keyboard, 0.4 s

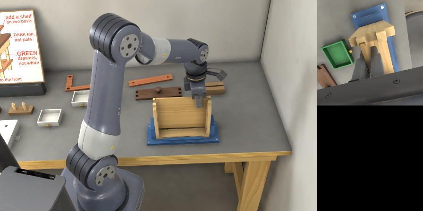R 90 832 863, 8 100 0, 0 0 -100, 5. Base. Camera 984, -5 69 72, 100 6 0

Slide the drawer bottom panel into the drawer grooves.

> a1 f9 x5
